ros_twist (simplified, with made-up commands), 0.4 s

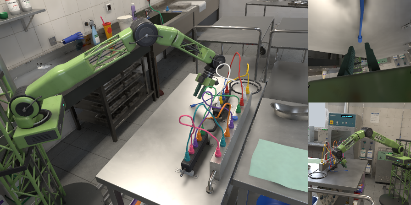R 969 -18 54, -57 -16 -81, 29 -96 -2, 28. Base. Camera 510 -1183 829, 14 84 -53, 96 -24 -12

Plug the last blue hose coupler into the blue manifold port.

twist: {linear: {x: 0.006, y: -0.004, z: -0.008}, angular: {x: -0.04, y: 0.05, z: 0.02}}
gripper: {position: 0.028}
cmd_vel: {linear: {x: 0.000, y: 0.000}, angular: {z: 0.000}}
